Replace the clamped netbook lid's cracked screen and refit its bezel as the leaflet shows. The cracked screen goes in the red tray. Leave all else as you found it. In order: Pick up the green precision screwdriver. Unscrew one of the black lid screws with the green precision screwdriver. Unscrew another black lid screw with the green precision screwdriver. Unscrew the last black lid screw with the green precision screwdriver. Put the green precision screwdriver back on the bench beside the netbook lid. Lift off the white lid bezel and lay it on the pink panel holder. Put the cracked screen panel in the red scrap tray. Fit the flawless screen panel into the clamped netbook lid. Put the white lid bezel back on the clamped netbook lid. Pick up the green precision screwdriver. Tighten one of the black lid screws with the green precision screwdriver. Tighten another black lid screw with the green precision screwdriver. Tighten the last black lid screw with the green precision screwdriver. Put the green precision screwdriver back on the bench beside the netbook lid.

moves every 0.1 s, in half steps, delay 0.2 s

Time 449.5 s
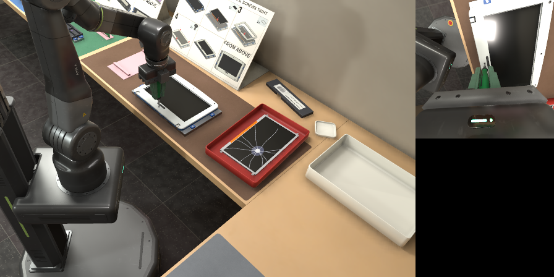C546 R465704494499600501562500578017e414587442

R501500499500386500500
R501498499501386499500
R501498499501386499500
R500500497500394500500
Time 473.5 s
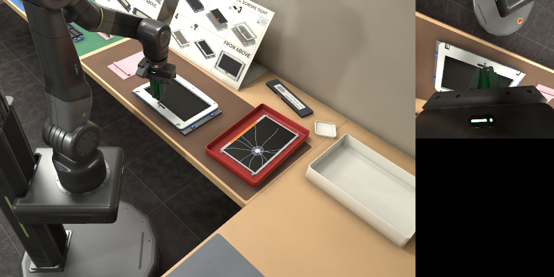C546 R465705493500600500405500532017e415587444

R513488496499482499500
R527480494500462494500
R546482490499436490500
R561492489499416487500
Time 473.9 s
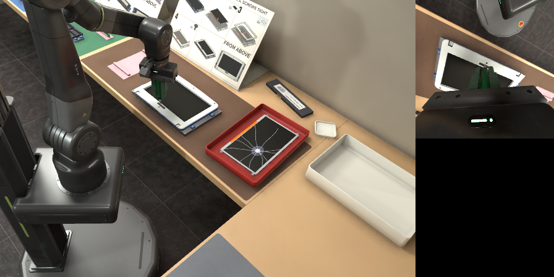C546 R468703493502600499402502518017e415587443

R570498489503406486500
R570498489505402485500
R565498491506406486500
R562498493509410489500
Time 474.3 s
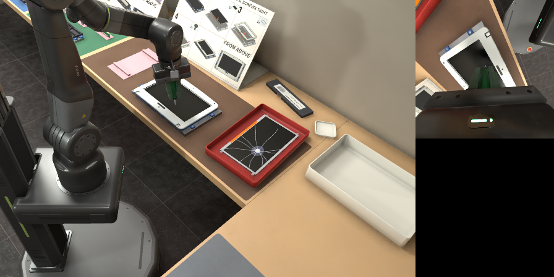C546 R482702490511599506414512451017e417587444

R557500493510414490500
R554498493510416493500
R553498494511416495500
R554498493513412496500
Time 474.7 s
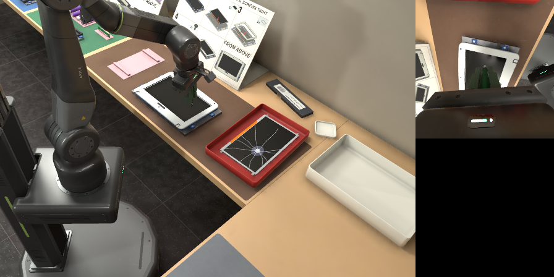C546 R496701489509598520464522409017e423588446

R553498492511410497500
R554500490511408500500
R554504487513406505500
R544514489511420506500
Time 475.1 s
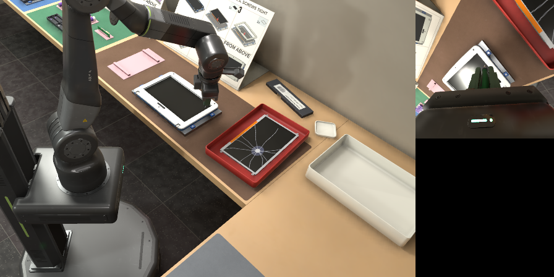C546 R506701488495595530521530407017e434590449

R531526490507444504500
R516532493503470500500
R506534497501488499500
R499530499
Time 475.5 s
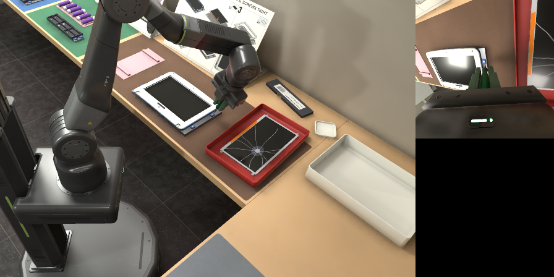C546 R516706485475593528564538433017e455598454

R497524500
R496514501
R497508500
R497504500
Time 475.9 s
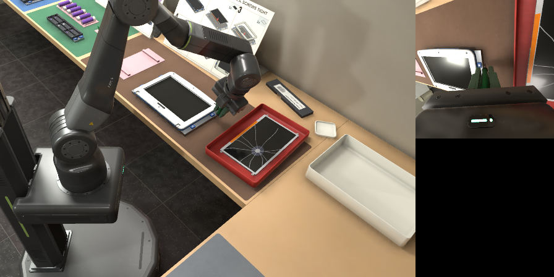C546 R515712485475593528565538434017e458600455

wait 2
R497502500500500500515
R497502500500500500506
hold
R499500499
